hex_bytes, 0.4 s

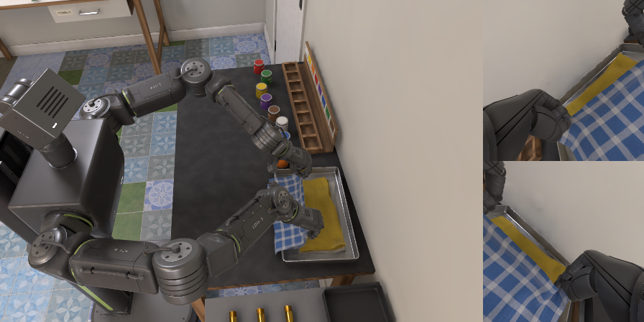R 143 900 457, 5 100 0, 100 -5 2, 0, tips 11 45 99, 18 38 104, 4 50 106, -10 38 102, -23 40 92. L 139 900 641, 5 100 0, -100 5 -3, 0, tips 15 -40 101, 19 -49 105, 7 -45 105, -11 -41 102, -23 -42 92. Base. Camera 998, -4 79 62, 100 5 0

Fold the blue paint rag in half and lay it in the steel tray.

80B99990D800800800FFF80080080080080080080080080080080080080080080080665F90F800800800FFF800800800800800800800800800800800800800800800800800800
